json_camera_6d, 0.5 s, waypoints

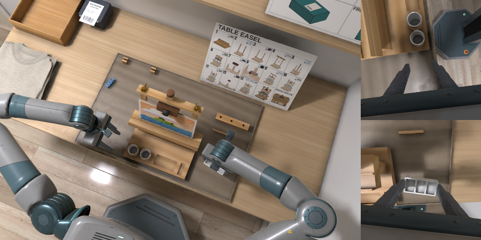R 144 178 1359, 1 27 96, 84 52 -15, 89. L -278 85 1395, 24 36 90, -37 89 -26, 62. Camera 1455, 0 -28 -96
{"right": {"position": [0.144, 0.178, 1.359], "rotation": [0.541, -0.811, 0.224, 0.841, 0.519, -0.152], "gripper": 0.089}, "left": {"position": [-0.278, 0.085, 1.395], "rotation": [0.898, 0.269, -0.349, -0.369, 0.892, -0.262], "gripper": 0.062}}

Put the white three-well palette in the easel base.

{"right": {"position": [0.008, 0.205, 1.352], "rotation": [0.415, -0.874, 0.253, 0.910, 0.398, -0.116], "gripper": 0.079}, "left": {"position": [-0.278, 0.085, 1.395], "rotation": [0.897, 0.269, -0.350, -0.369, 0.892, -0.261], "gripper": 0.062}}
